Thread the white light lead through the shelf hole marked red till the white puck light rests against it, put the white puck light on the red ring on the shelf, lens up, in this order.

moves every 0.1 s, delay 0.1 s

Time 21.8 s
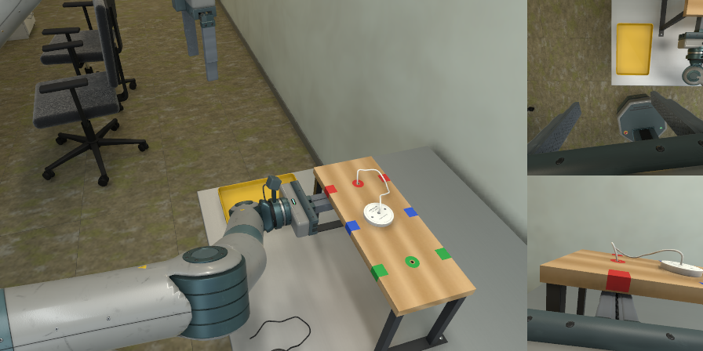C542 R553655408596498528528500404001e479610317 L463600457500600500542500409128e380547473

R499500499
R498502499
R495505498500500501500
R492508497
R487510493500499502500
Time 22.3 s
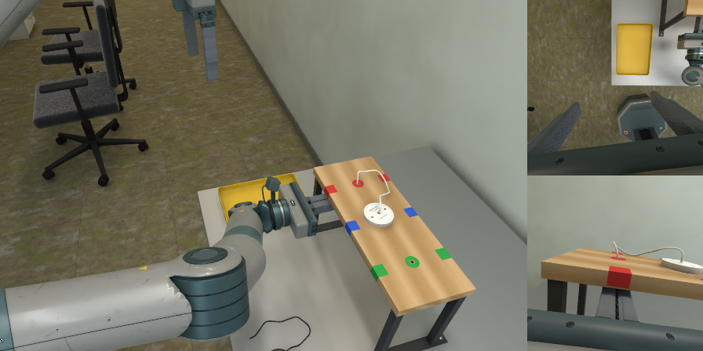C542 R552656407596499528528500404001e478610317 L463600457500600500542500409128e380547473

R481512490499497503500
R474511485499496504500e504497482
R469510481498494505500e505493477
R465508479498493505500e505492474
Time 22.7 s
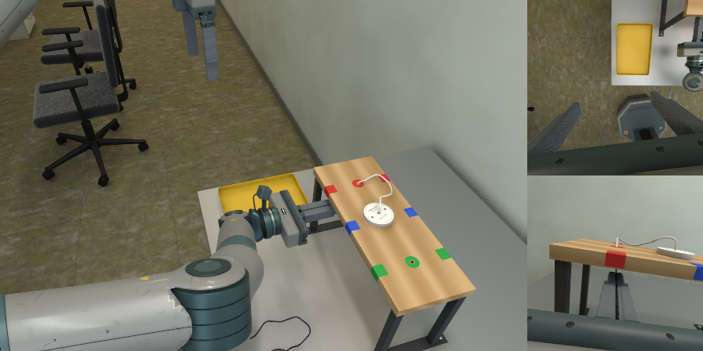C542 R547660405595502530530500405001e479611313 L463600457500600500542500409128e380547474

R463509477498493506500e505492470
R462509477497493507500e504498467
R462510477496493509500e503503462
R462510477496493510500
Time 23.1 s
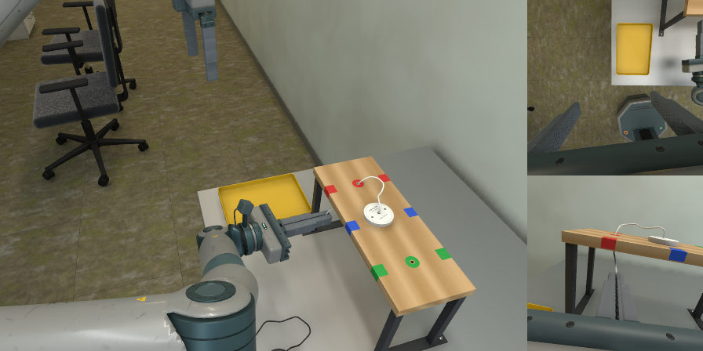C542 R535663397592510538538500408001e481608302 L463600457500600500542500409128e380547474

R461511477495492512500
R461511478495492512500e500491469
R463511480495493511500e500487474
R469510483496495508500
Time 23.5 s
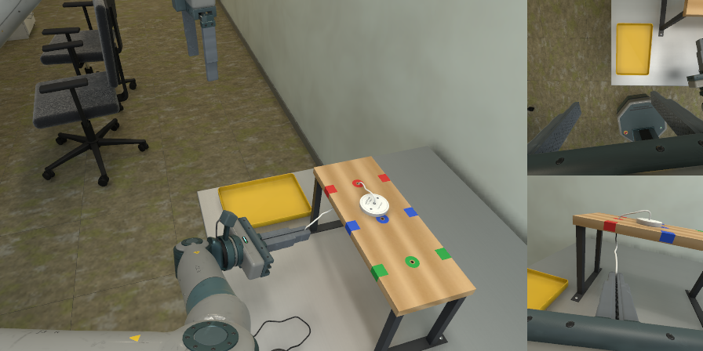C542 R520668388585526546547500412001e482606289 L463599457500600500542500409128e380547473

R475509486497496506500
R480507488498498504500
R485505491
R487504493
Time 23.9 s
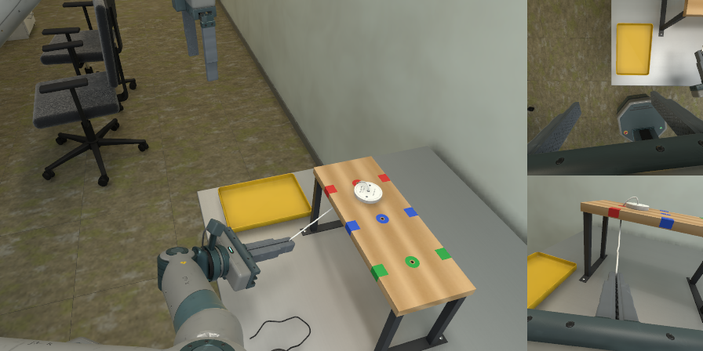C542 R513671384581533548551500414001e482605283 L463600457500600500542500409128e380547474

R488503493e500502500
R487504493
R486504492
R487503492
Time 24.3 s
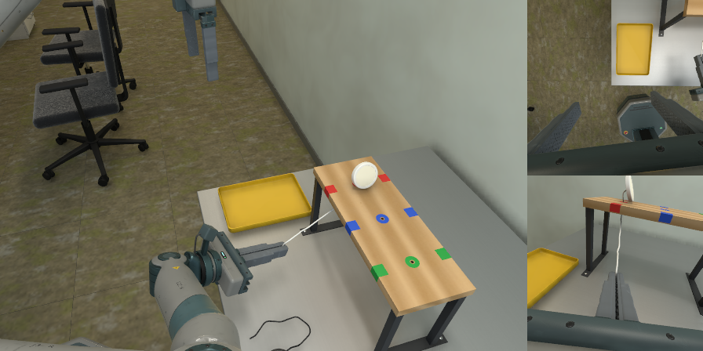C542 R508673382581534548551501414001e482605282 L463600457500600500542500409128e380547474

R489503493e499510495
R490503494e499512493
R491503495e498515493
R491502496e498514493
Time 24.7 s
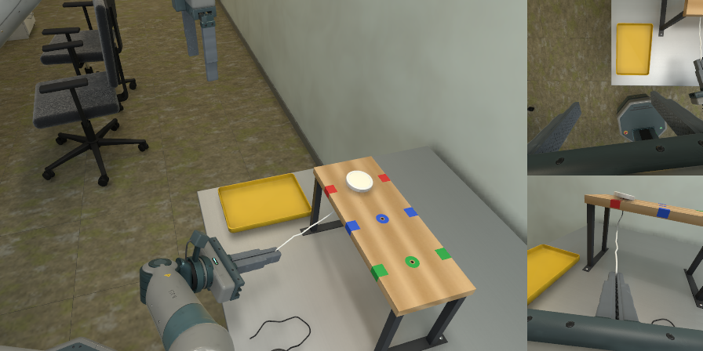C542 R505674379581534548551500414001e481608280 L463600457500600500542500409128e380547473

R494501496
R496500497
hold
hold
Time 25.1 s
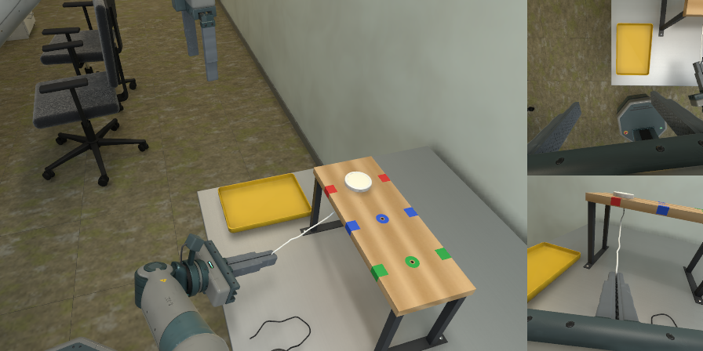C542 R503675378581534548551500414001e481612278 L463599457500600500542500409128e380547474

hold
R499499500500500500522
hold
hold
hold
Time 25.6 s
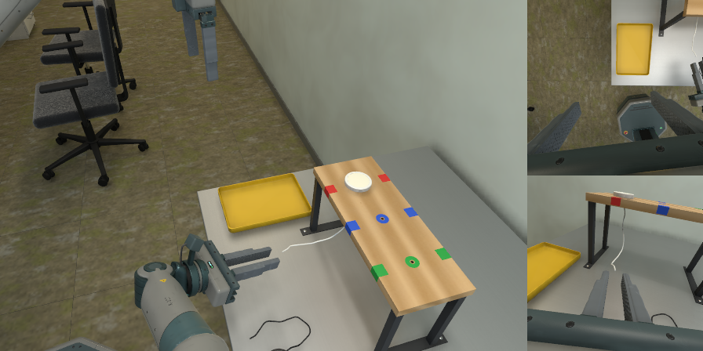C542 R503675378581534548551501414024e481612278 L463599457500600500542500409128e380547474

R497498499500500500539
R494497497
R491488495500500500520
R490474494e501484494
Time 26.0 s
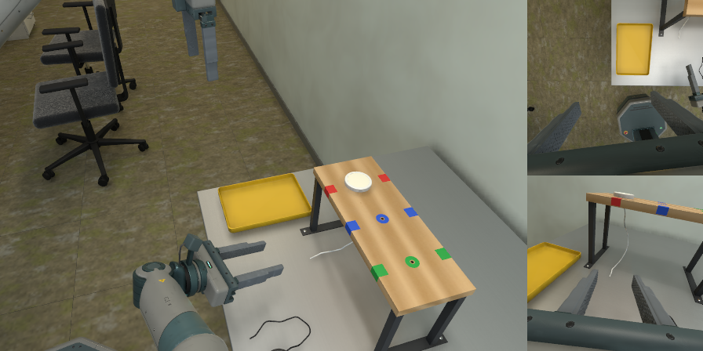C542 R502674378581534548551501414073e481612278 L463600457500600500542500409128e380547474

R491457494500500499504e501472494
R493445496e501463492
R495443498500500500503e499463491
R497451498e498468492
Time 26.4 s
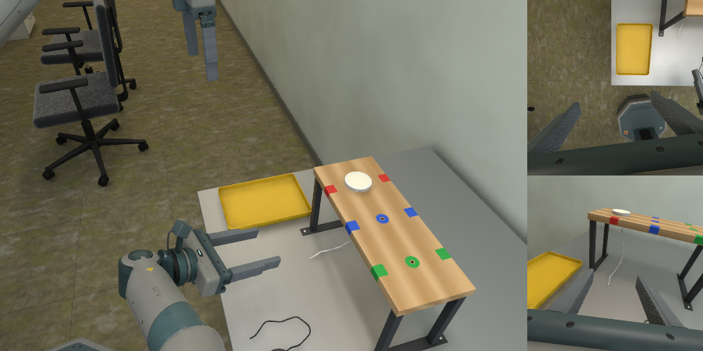C542 R499660376581534548551500414080e481604275 L463599457500600500542500409128e380547473

R497466499e499476494
R498482499
hold
hold
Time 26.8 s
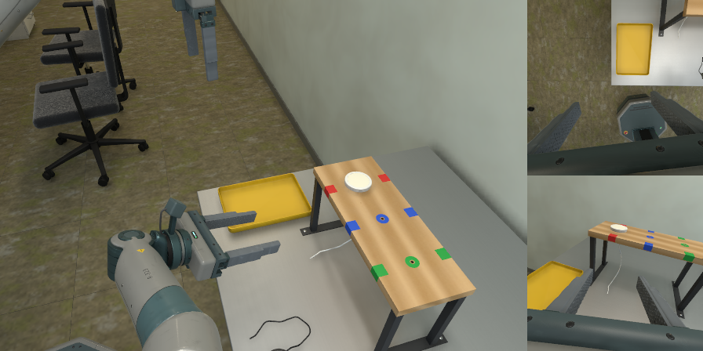C542 R498649376580535548551501414080e481595273 L463599457500600500542500409128e380547474

hold
R499499500
hold
hold
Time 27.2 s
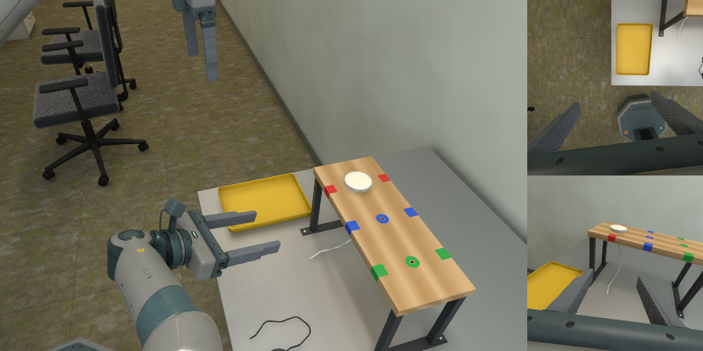C542 R499649376581534548551500414080e481595273 L463600457500600500542500409128e380547474

hold
hold
hold
hold
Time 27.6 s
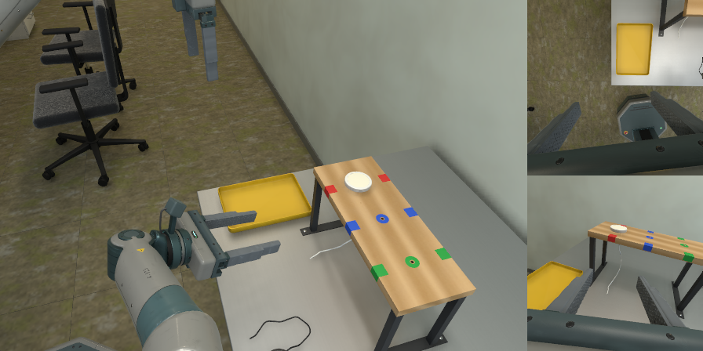C542 R499649376581534548551500414080e481595273 L463599457500600500542500409128e380547474

done
